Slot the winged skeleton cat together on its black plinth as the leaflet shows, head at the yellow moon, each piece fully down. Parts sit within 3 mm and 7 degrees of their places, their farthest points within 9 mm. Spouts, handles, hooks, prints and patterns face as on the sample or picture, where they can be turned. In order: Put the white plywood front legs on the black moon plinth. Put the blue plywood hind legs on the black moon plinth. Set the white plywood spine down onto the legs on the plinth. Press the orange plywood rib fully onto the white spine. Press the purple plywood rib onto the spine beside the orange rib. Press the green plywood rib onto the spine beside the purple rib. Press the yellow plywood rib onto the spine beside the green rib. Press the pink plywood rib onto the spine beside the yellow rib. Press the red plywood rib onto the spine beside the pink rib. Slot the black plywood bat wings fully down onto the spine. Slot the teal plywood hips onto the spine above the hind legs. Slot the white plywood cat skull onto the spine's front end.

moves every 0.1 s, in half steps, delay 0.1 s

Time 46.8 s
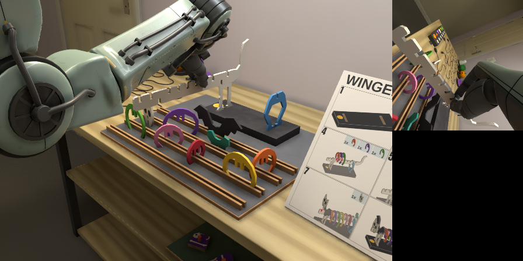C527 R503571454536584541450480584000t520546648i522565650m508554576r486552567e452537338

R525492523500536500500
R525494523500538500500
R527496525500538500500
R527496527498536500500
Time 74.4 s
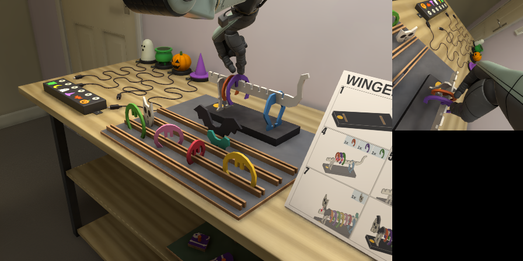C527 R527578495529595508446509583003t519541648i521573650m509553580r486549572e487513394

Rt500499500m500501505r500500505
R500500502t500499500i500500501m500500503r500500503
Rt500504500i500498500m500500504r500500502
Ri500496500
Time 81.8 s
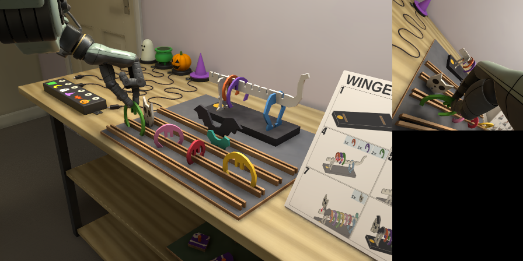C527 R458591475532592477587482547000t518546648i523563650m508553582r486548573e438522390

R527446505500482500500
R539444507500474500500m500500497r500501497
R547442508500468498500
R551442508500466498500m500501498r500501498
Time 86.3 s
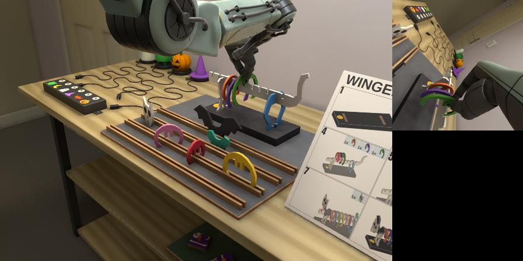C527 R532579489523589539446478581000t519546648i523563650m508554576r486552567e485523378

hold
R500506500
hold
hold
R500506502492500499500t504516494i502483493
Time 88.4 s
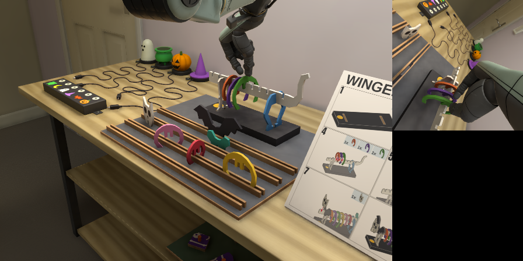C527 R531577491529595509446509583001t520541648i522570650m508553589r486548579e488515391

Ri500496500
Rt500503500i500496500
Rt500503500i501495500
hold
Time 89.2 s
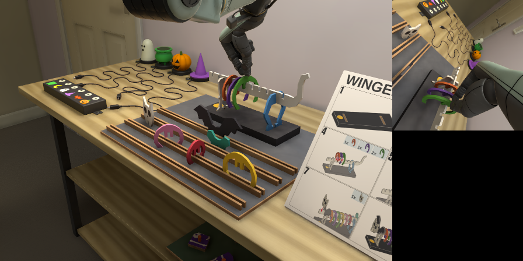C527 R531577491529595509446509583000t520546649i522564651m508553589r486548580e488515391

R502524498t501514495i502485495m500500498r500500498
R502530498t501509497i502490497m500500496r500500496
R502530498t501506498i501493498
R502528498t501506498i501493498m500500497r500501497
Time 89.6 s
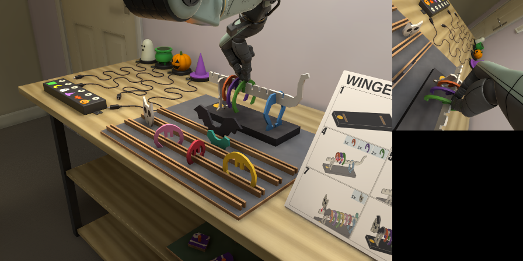C527 R531581491529595510446508584000t518549648i523560650m508553586r486548577e488514391

R502528496
Rt502508498
Rr500500501
Rm500500501
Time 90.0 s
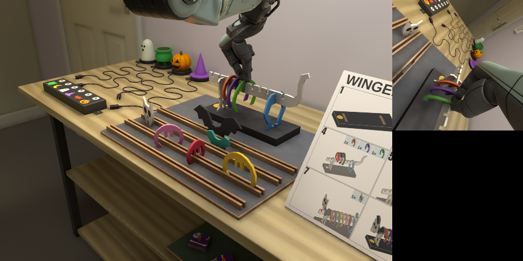C527 R531581491530595510446508584000t518547649i523559649m508553584r486549575e488514392

R501528494
R501526494i501495498
R502516496t502503499i500501500m500500501r500500501
R499502494498500500500t502494500i499511501m500500503r500499503
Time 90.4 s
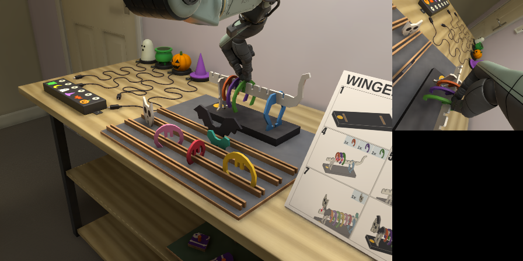C527 R531581491530595510446508584000t518547649i523560650m508553585r486549576e488514392

R499484488500506500500t502487500i498518502m500500504r500499504
R497468478504512498500t502485500i497520501
R494464464505520493500t500491500i498512499
R488474451505528493500
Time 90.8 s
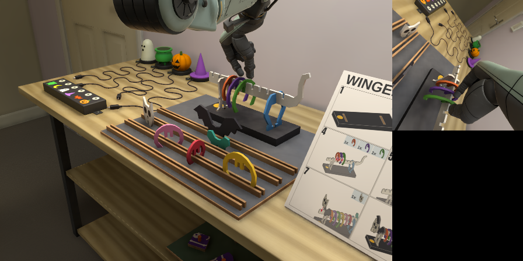C527 R531577488532594510451507587011t520535649i521578651m508553589r486548580e486518388

R487482443505532493500i500500499
R491488441505534491500
R491490441505536491500
R491488441505536491500
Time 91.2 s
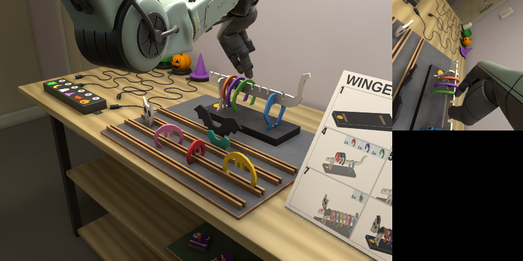C527 R529573475538592505474506596013t519533649i520579650m508553589r486548580e476528374

R489486441505534489500
R489488441505534489500
R491490441505534491500
R491490441505534491500
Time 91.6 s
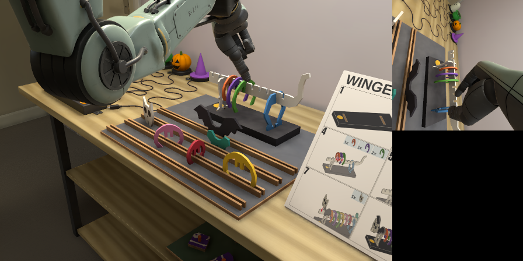C527 R527570462545589498500502600013t519533649i520579650m508553589r486548580e466534361

R491488441505534491500
R491488443505534491500
R491488443505536491500
R489488443505536491500
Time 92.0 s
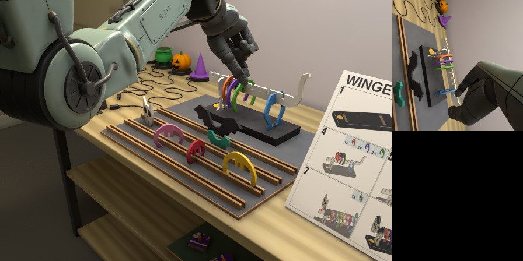C527 R525567448549587490526496596013t519533649i520579650m508553589r486548580e458536350

R491488441503534492500
R491490441503534492500
R491490443505534491500
R493488442505534491500
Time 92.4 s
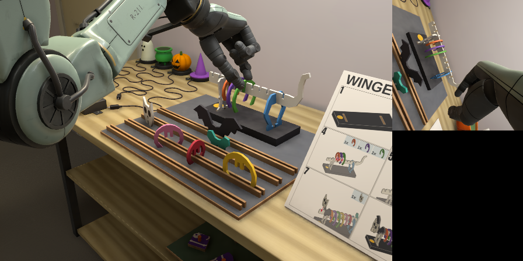C527 R523564435550584481550490586013t519533649i520579650m508553589r486548580e454537341

R493488442503534492500
R491490443503534492500
R491490445503534494500
R492490451503530494500
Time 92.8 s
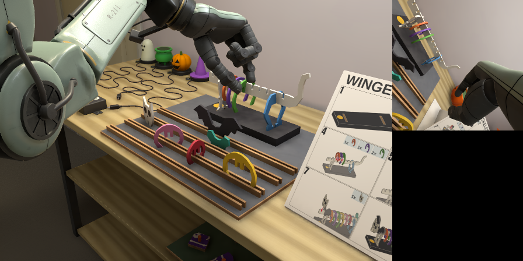C527 R522561422549582472569482570013t519533649i520579650m508553589r486548580e451537334

R496492464501522494500
R497496476500514496500
R499500488500508500500
hold
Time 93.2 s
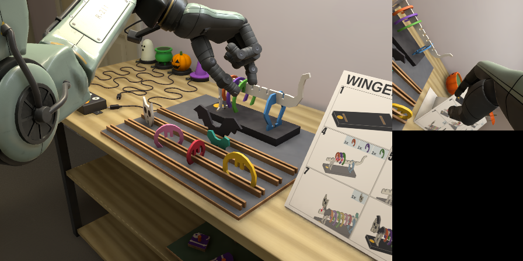C527 R521560414548581467578478559013t519533649i520579650m508553589r486548580e451537331

R500500500
hold
hold
R500508500e500508502
R500522500e500522502
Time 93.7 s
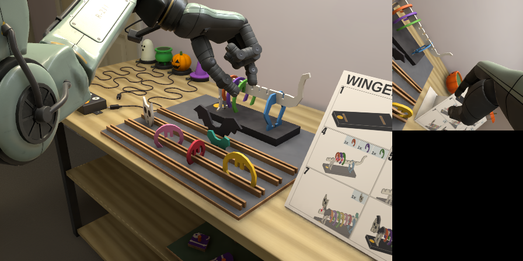C527 R521560414547582466578479558013t519533649i520579650m508553589r486548580e451537332

R500536500e500536502
R500548500e500542500
R500556500e500542498
R500548500e500540498
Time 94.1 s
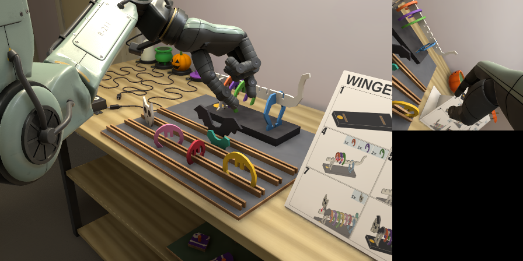C527 R521567414547582466579479558013t519533649i520579650m508553589r486548580e451544332

R500540500e500540500
R500540500e500540500
R500538500e500540502
R500538500e500540500
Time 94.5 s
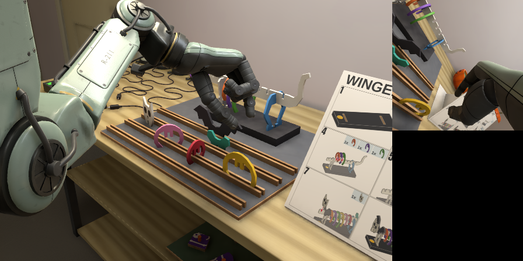C527 R521577414547582466578479558013t519533649i520579650m508553589r486548580e451553331

R500538500e500540500
R500536500e500540502
R500526500e500540504
hold
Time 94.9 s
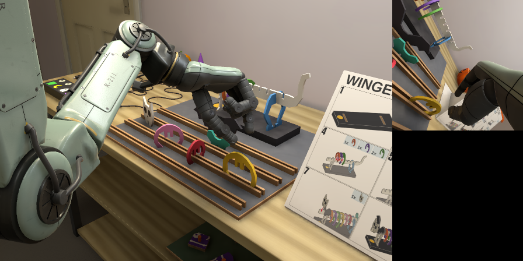C527 R521586414547582466578479558013t519533649i520579650m508553589r486548580e451562331

hold
R500500500
hold
hold
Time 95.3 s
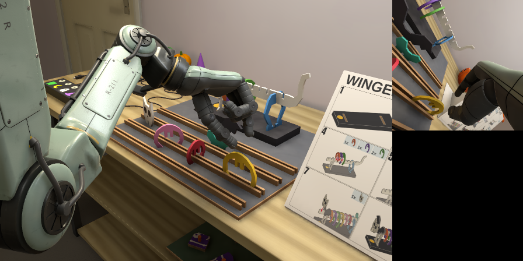C527 R521587414547582466578479558013t519533649i520579650m508553589r486548580e451565332

R500514500t500502500i500499500
R500528500498500498500t500505500i500496500
R500534500
R498536500t500505500i500496500
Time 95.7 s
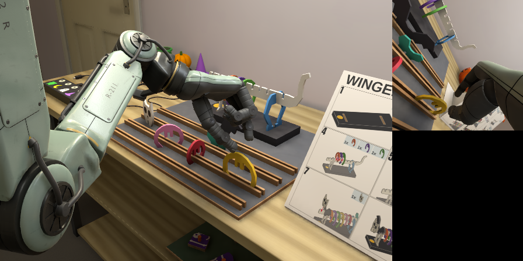C527 R521590414547581466578479558011t519535649i520578650m508553589r486548580e451565331

R498532500t500504500i500496500
R500522498t500504500i500496500
R500510500t500504500i500496500
Rt500504500i501495500
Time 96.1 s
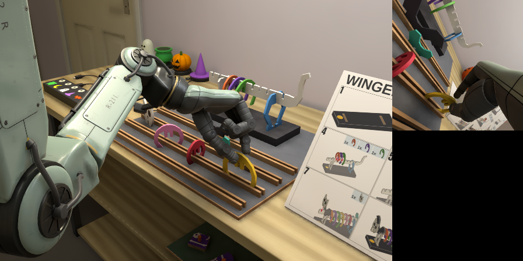C527 R520597414548581465578479558003t519541649i521573650m508553589r486548580e450564330

R500500500t500504500i501495500
Rt500504500i501495500
Rt500504500i500495500
Rt501505498i501494498r500500499
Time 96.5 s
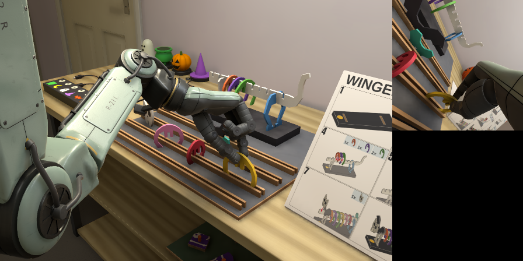C527 R520597414548581466578479559000t519545649i522568650m508553589r486548580e450564330

Rt502518493i503482492m500500497r500500497
R500494500t504529487i506472486m500499496r500500496
R500486502t504532485i506470484
R500476502m500500496r500500496
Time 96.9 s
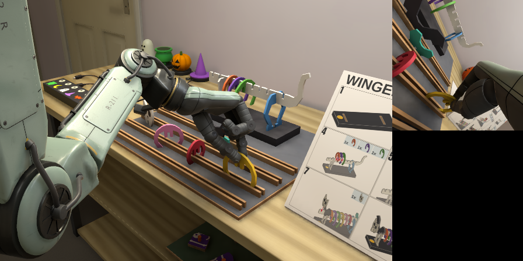C527 R520596414548581465578479559000t519547648i522565650m508553587r486548577e450564330

R500468504500498500500i506470485m500500496
R504466514500490500500m500500496r500500497
R505466528500482500500m500500496r500501497
R509470539500474500500
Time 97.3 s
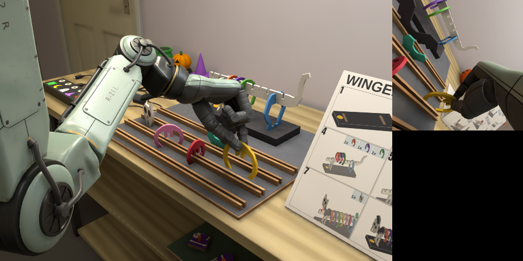C527 R521590416549581467576479561000t519547648i522565650m508552582r486548573e451565331

R510472547500468498500m500500496r500501497
R510472551502466498500
R510472553502464500500m500501497r500501497
R512472553500464500500
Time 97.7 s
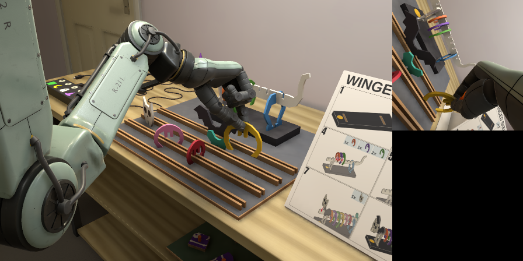C527 R523584426555581479561478576000t519548648i522565650m508552578r486549570e451565333

R512472553500464500500
R512474553502462500500m500501499r500502499
R514474553502462500500
R514472553502464500500
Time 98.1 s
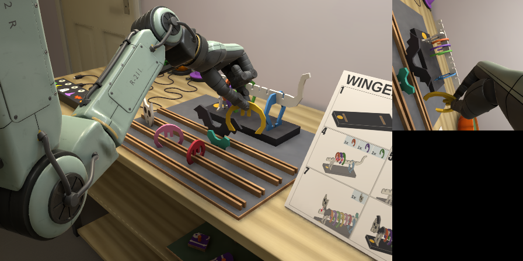C527 R526578439559581495537479590000t519548648i522565650m508554576r486551568e453565338

R512472553502464500500
R512474553500464500500
R514474553500464500500
R514472553502464500500
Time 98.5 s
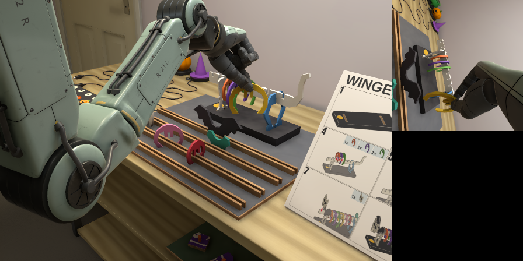C527 R528572451559580511511479597000t519548648i522565650m508554576r486552567e457564346

R514474551502464500500
R514474553500464500500
R516476552500464500500
R516480552500464500500
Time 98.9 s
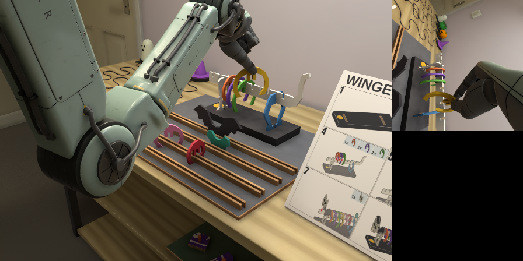C527 R531566464554580527484478596000t519548648i522565650m508554576r486552567e465562356

R514484553500464502500
R515490555500464502500
R516498552500464500500
R513514545502468500500
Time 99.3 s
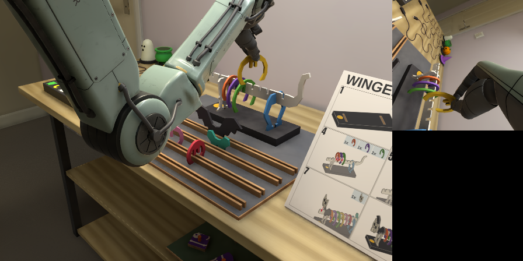C527 R534562476545580540459479589000t519548648i522565650m508554576r486552567e477557367

R510530535502476500500
R507544521500486500500
R503550510500492500500
R500542504
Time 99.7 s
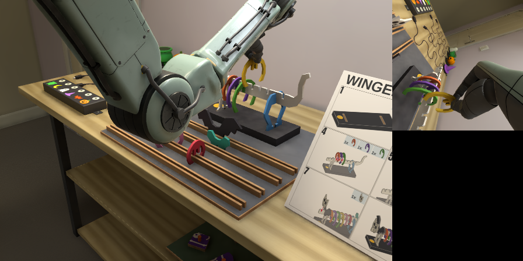C527 R537568485537580548443479579000t519548648i522565650m508554576r486552567e483553373

R500528500
R498514498
hold
R500500500t506530486
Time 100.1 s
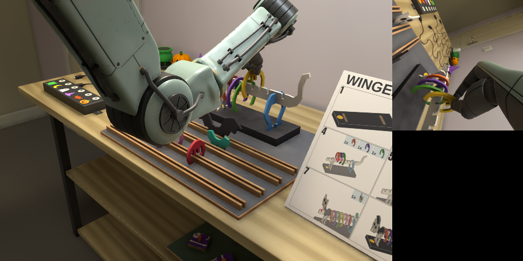C527 R537575485536580549442478578000t519548648i522565650m508554576r486552567e483554372

hold
R500500500
R500502500
R500502498498498502500
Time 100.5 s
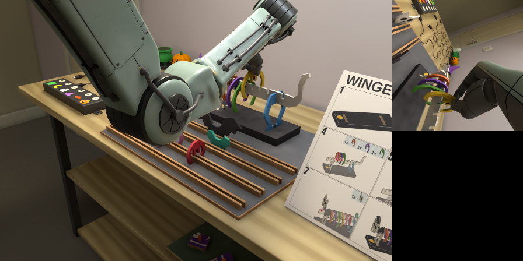C527 R537575485536580549442478578000t519547648i522565650m508554576r486552567e483554372

R500504498
R502508500
R500512500500498500500
R500516498
